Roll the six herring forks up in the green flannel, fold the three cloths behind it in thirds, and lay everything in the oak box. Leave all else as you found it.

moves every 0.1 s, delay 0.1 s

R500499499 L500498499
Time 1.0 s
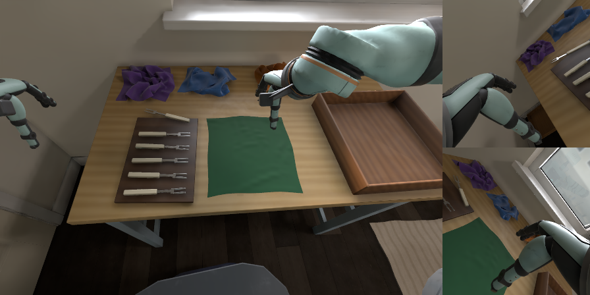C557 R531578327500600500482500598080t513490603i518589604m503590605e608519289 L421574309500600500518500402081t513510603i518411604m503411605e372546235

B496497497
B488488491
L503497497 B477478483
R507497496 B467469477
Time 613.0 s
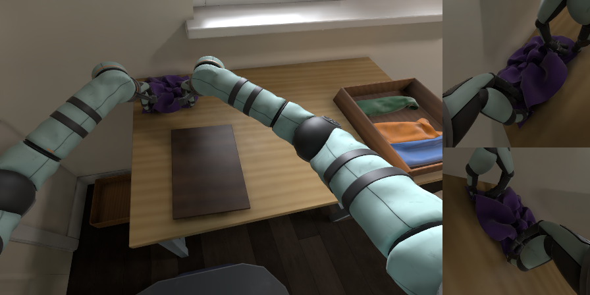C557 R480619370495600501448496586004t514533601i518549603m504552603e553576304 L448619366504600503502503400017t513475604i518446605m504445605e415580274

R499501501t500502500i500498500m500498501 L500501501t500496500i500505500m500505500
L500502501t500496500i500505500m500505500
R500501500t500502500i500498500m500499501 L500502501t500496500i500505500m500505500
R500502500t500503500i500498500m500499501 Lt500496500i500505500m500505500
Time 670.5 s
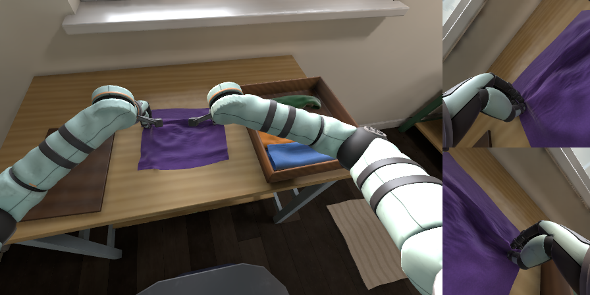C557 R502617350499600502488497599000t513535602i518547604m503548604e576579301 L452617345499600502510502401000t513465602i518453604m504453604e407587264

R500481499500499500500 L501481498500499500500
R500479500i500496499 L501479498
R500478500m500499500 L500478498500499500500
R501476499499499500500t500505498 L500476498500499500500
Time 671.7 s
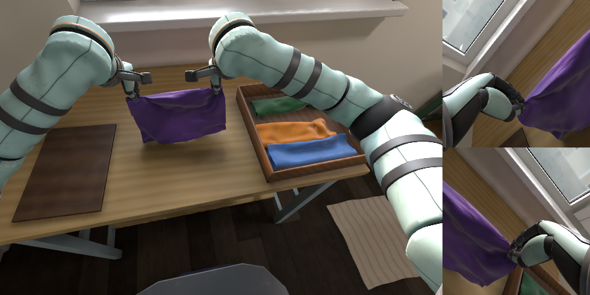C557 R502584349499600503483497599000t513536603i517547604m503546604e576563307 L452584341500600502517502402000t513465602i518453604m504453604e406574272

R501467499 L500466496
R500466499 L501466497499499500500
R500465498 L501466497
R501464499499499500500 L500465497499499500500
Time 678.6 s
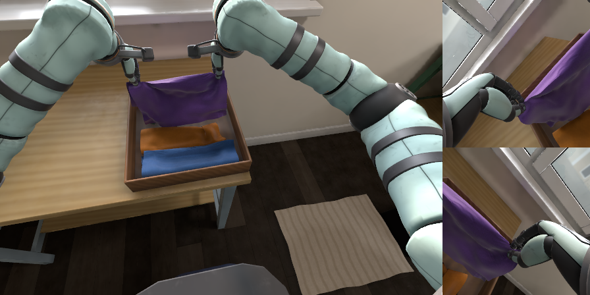C557 R503580357500600501482499598000t513536603i517547604m503546604e574558308 L453580347500600501518501402000t513465602i518453604m504453604e409568277

R503508485503500500500 L502508486504500501500
R503507485503500500500 L502507485504500501500
R502507485 L503507485
R502507485502500501500 L503507485501500500500
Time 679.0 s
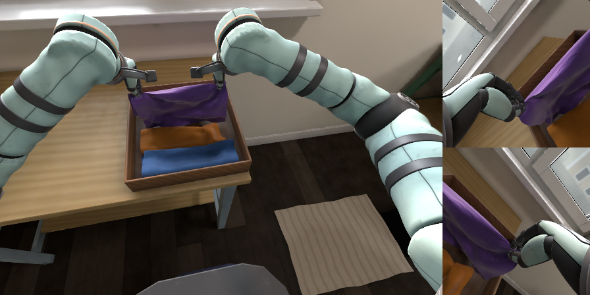C557 R504585351499600506482494598000t513536603i517547604m503546604e578562307 L454584342499600506518507402000t513465602i518453604m504453604e407573273

R503507485 L503506484502500500500
R503506484501500500500 L503506483
R503506483 L503506484
R503505484 L503506484500500500500
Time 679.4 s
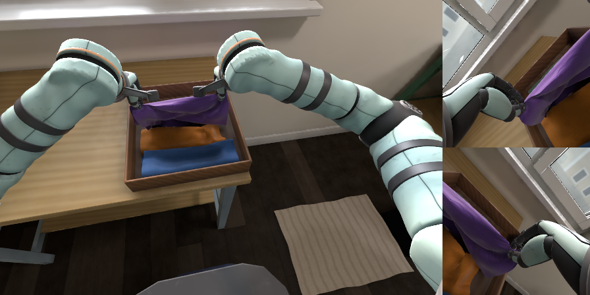C557 R505588345498600508482492598000t513536603i517547604m503546604e581565305 L455588335499600508518509402000t513465602i518453604m504453604e404577270

R503505484 L503505484
R503505484e503508496 L503505484499500500500
R503505484499500500500 L503505484498500500500
R503505484498500499500 L503505484498500500500
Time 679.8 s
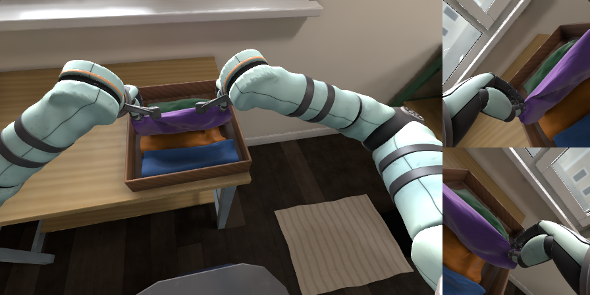C557 R507591338498600508482492598000t513536603i517547604m503546604e584568303 L456591329499600508518508402000t513465602i518453604m504453604e403580267

R502505485497500499500 L502505485497500500500
R502504487496500500500 L502504487497500499500
R502504489496500499500 L502504489496500499500
R502504490495500499500 L502503490494500499500
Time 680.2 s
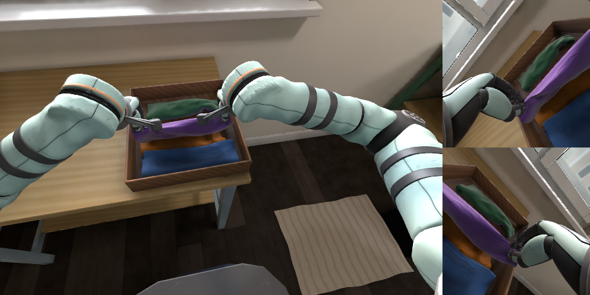C557 R508594332499600503482496598000t513536603i517547604m503546604e585569303 L457594323499600504518504402000t513465602i518453604m504453604e402581265

R501503492493500499500 L502503492493500499500
R501502495493500499500 L501502495494500499500
R501501497495500499500 L500500497495500499500
R500499497 L501499497
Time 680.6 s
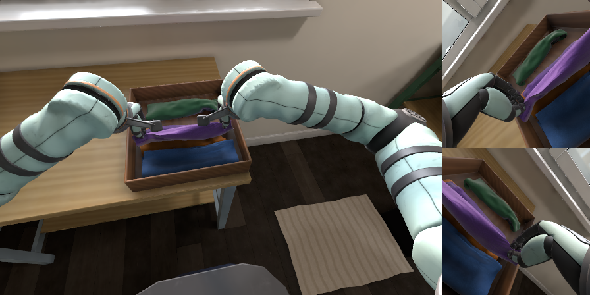C557 R508596330501600494482506598000t513536603i517547604m503546604e585568303 L458596320501600495518495402000t513465602i518453604m504453604e401580266

R500498498 L501499498
hold
hold
R500501499497500499500 L500501499497500499500
R500504499495500499500 L500504499495500499500
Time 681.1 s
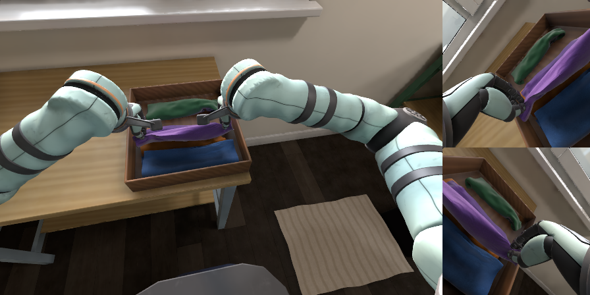C557 R508596329501600493482507598000t513536603i517547604m503546604e585568303 L458596320501600493518493402000t513465602i518453604m504453604e401579266

R500505501493500499500 L500505501493500499500
R499506503491500498500 L499505503491500498500
R498504507491500498500 L499504507491500498500e508501506
R498503511492500499500 L498503511492500499500
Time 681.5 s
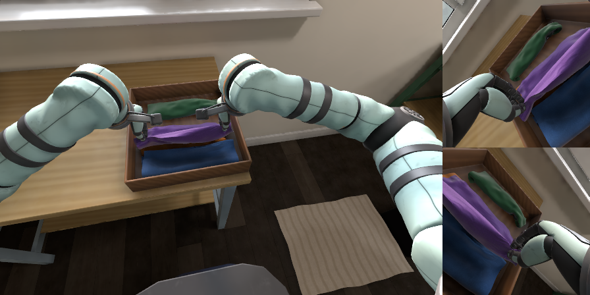C557 R508599330503598482483518597000t513536603i517547604m503546604e583567304 L458599320503598482518482403000t513465602i518453604m504453604e402578267

R498502512494500499500 L498502513494500499500
R498502511496500499500 L498502512496500499500
R498502510497500500500 L498502510497500499500
R499502510498500500500 L497501510498500500500
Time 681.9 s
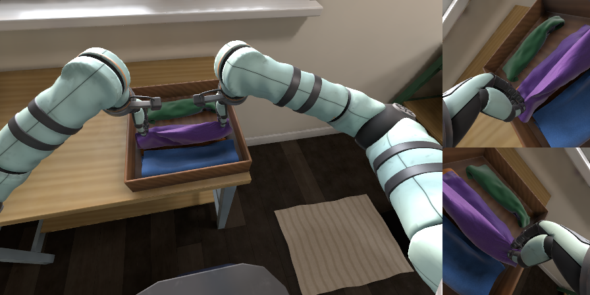C557 R507601334505596472483528594000t513536603i517547604m503546604e580567305 L457600325505596472517472406000t513465602i518453604m504453604e405578270

R498502510499500500500 L498502511499500500500
R498502510499500500500 L498503510
R499503510 L498503510500500500500
R498504509 L498504510
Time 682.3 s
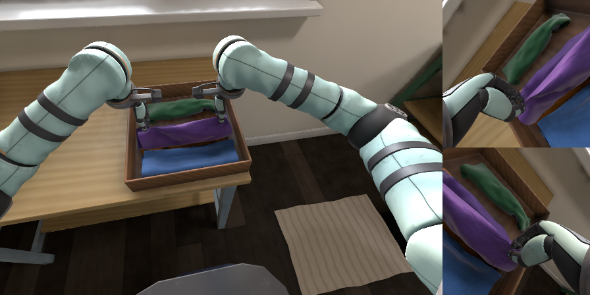C557 R506602339505595469483531593000t513536603i517547604m503546604e577568305 L456602330506595470517469406000t513465602i518453604m504453604e408578271

R498505508 L499505509
R499506507 L498505508
R499506506502500500500 L498506507501500500500e508507500
R499506505e495510497 L499507506502500500500
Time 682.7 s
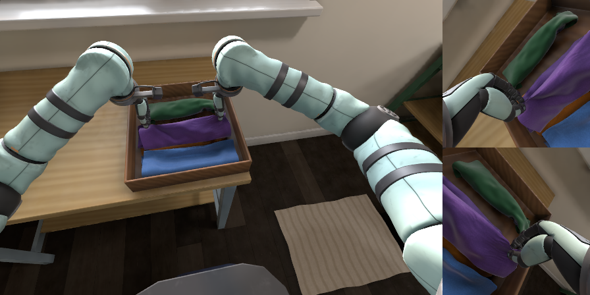C557 R506605344505595469483531593000t513536603i517547604m503546604e575569305 L455605335506595469517469407000t513465602i518453604m504453604e411579272

R499506503502500500500 L499506504503500501500
R500504501503500501500 L500503502503500501500
R500501499 L500501501
R500499499501500500500
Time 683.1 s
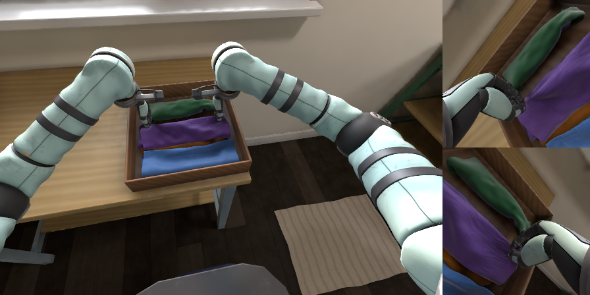C557 R505608346505596472483528594000t513536603i517547604m503546604e574573304 L455608338505596472517472406000t513465602i518453604m504453604e412582271

hold
hold
R500499499 L501498499501500500500
R500499499501500500500 L501499499
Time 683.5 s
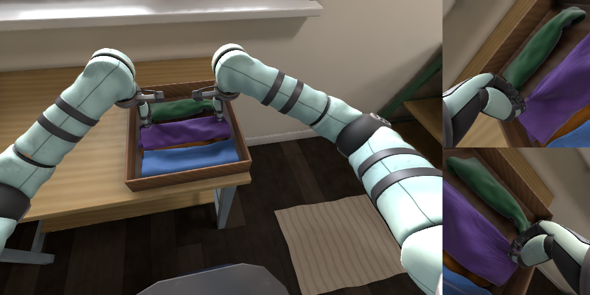C557 R505609346505596473483528595000t513536603i517547604m503546604e574573304 L455609338505596473517473405000t513465602i518453604m504453604e412582271

R500500500 L500500499501500500500
R500501500501500500500 L499501500
R500501500502500500500 L499501500502500501500
R500501500 L500501500
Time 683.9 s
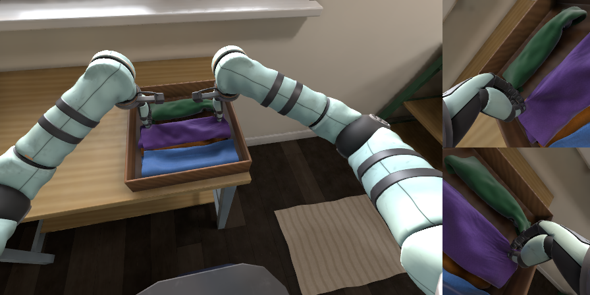C557 R505610346505597474483526595000t513536603i517547604m503546604e574573304 L454609339505597474517474405000t513465602i518453604m504453604e412583271

R500500500501500501500 L500500500501500500500
R500500500501500501500
L500499499501500500500
hold
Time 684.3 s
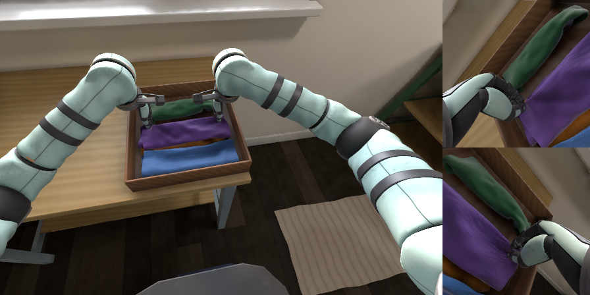C557 R505610347504597476482524595000t513536603i517547604m503546604e575574303 L454610339504597476517476405000t513465602i518453604m504453604e412583271

hold
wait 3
R500498500t501505498i500495499 L500498501t500496499i500503499
R500498502t500499500i500499500m500502501 L500498503t500501500i500499500m500498500
R499498504t500488502i501508501m500509502 L500498503t500512502i500490501m500491501
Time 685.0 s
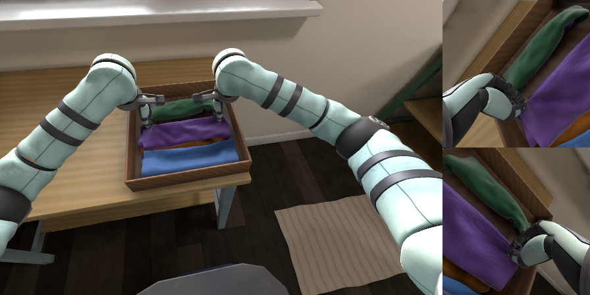C557 R505610347504597476483524595000t513536603i517547605m503546604e574574303 L454610340504597476517476404000t513465602i518453604m504453604e412583271

R499498503t499484502i500511501m500512502 L499498503t499515502i500488501m500489501
R500498501t500484502i500512501m500510501
Rt500491500i500506500 Li500495501
Rt500497500
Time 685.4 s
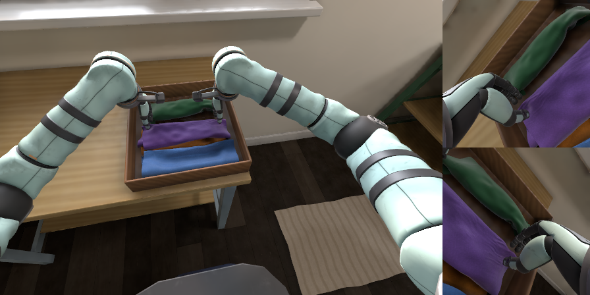C557 R505610349504597476482524595023t513521605i517558606m503557606e574574304 L454610341504597476517476404023t512478604i518442605m504442605e413583271

hold
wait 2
R500497500 L500497500
R500494500t500498500i500502500m500502500 L500494500t500502500i500498500m500498500
R500490500 L500489500
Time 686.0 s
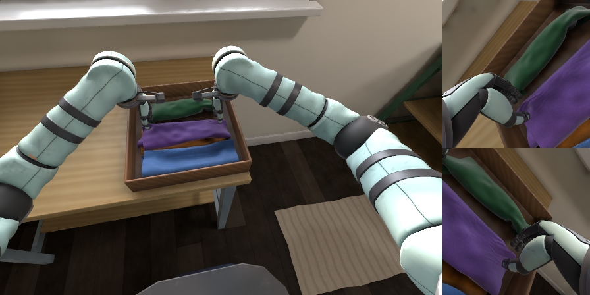C557 R505610349504597476483524595026t513520605i518559605m503559606e573574304 L454610341504597476517476404026t512480604i518441606m504441605e413583271

R500486500 L500486500t500503500i500498500m500498500
R500483500t500497500i500503500m500503500 L500483500t500503500i500497500m500497500
R501480499501500500500i500502500 L500481498501500500500
R502476498504500501500t500494500i500506500m500506500 L499477495504500501500t501506500i500494500m500494500
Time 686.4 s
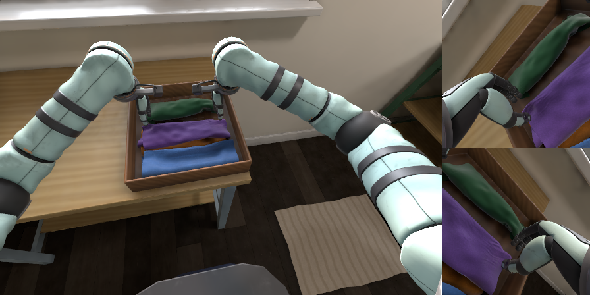C557 R505605349504597476483524595030t513518605i518561605m503561606e573571305 L454605342504597477517476404031t512482604i518439606m504439605e413580273

R504474496507500501500t500498500i500502500m500502500 L496474492507500501500t501502500i500498500m500498500
R506473495508500501500t500493500i500506500m500506500 L495473490507500501500t500507500i500494500m500493500
R507473495507500501500t500498500i500501500m500501500 L494474490507500501500t500502500i500498500m500498500
R508475494506500501500t500493500i500507500m500506500 L493475490506500501500t500507500i500493500m500493500
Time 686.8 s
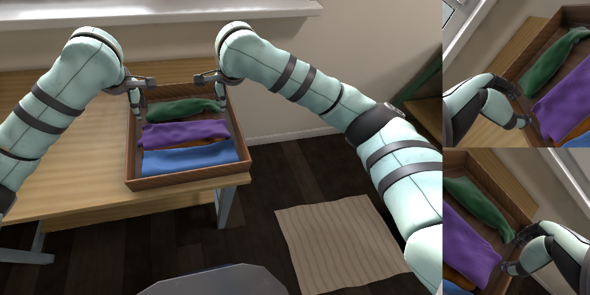C557 R506595349503599485482515597038t512514605i518565605m503565606e577567306 L453595339503599485518485403039t513486604i518435606m504435605e409577272

R509477494505500501500t500499500i500501500m500501500 L492477489505500501500t500502500i500499500m500499500
R511478493505500502500t500493500i500507500m500507500 L490479488505500501500t500507500i500494500m500494500e490497495
R512479492504500502500t500498500i500501500m500502500 L489479487505500500500t500502500i500498500m500498500
R513481490503500502500t500493500i500507500m500507500 L487480486504500499500t500507500i500493500m500493500
